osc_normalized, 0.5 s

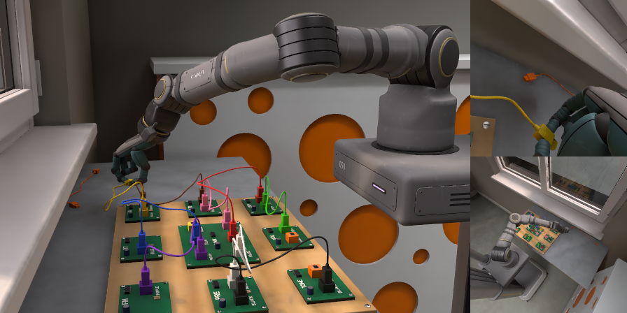R 567 -191 845, 0 0 -100, 80 -60 0, 3, tips 15 28 90, 15 49 91, 5 38 53. Base. Camera 536 854 1133, -17 -96 -22, -98 17 -1

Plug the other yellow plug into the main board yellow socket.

[-0.003, -0.356, 0.003, 0.012, 0.004, 0.552, 1.00, 0.000, 0.000, 0.000, 0.000, 0.000, 0.000, 0.000, 0.000, 0.000, 0.000, 0.000, 0.000]
